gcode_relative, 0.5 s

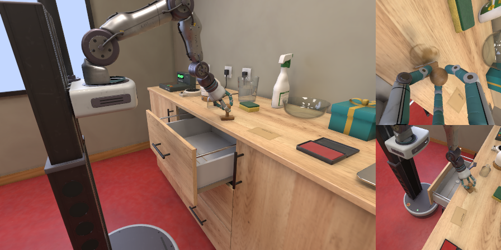R 549 -10 311, 63 -2 -77, 38 -86 33, 27, tips 0 -20 123, 18 10 124, -17 10 124. Camera 2 -706 570, 41 84 -36, 89 -46 -4

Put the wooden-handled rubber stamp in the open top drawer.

G91 G1 X0.0 Y0.0 Z0.0 A0.0 B0.0 C0.0 S8.0
M100 (thumb) 0.0 12.6 -6.4
M100 (index) -14.5 -8.4 -9.2
M100 (middle) 15.1 -8.6 -10.2
